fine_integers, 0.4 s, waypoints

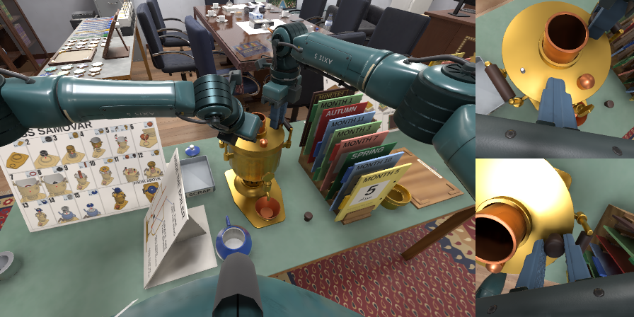R 616 -111 260, 0 0 -100, 77 -63 0, 23. L 541 -19 267, 54 -29 -79, -48 -88 0, 0. Base. Head 0 45. Camera 110 0 611, 71 0 -70, 0 -100 0
61581,-11052,25962,28380,13439,19,2304,54140,-1947,26742,27438,-7011,9362,0,0,0,0,4,7797

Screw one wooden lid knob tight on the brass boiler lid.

61614,-11018,25843,28356,13496,18,3834,54098,-1894,26718,27434,-7017,9353,0,79,-49,-5,28,7799
